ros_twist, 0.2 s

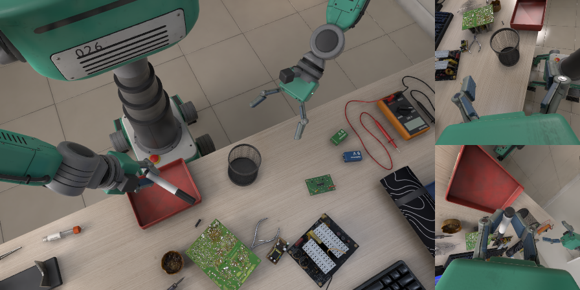R 363 -64 132, -2 49 -87, -44 78 45, 17. L 367 257 135, 29 -71 -64, -92 -38 0, 116. Camera 657 -19 843, -38 16 -91, 43 90 -2

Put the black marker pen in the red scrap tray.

right_twist: {linear: {x: -0.012, y: -0.049, z: -0.067}, angular: {x: -0.20, y: -0.45, z: 0.54}}
right_gripper: {position: 0.010}
left_twist: {linear: {x: 0.000, y: 0.000, z: 0.000}, angular: {x: 0.00, y: 0.00, z: 0.00}}
left_gripper: {position: 0.116}
